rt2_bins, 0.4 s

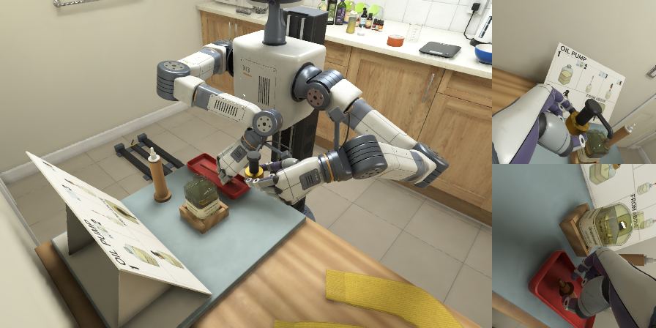R 380 122 59, -13 -48 -87, 99 1 -15, 17, tips 15 24 124, 15 70 125, 7 43 72, -10 41 64, -22 39 58. L 485 326 249, 15 -91 -39, -99 -16 0, 21, tips 15 -22 124, 15 -70 125, 6 -45 62, -10 -43 56, -22 -42 51. Base. Camera 866 673 678, -56 -56 -61, -70 71 -1

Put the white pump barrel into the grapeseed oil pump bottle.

0 139 121 196 153 124 140 210 128 128 128 128 128 128 128 128 129 128 127 129 128 128 128 128 128 128 128 128 128 239 127 128 129 128 128 128 128 128 128 128 128 128 128 128 128 128 128 128
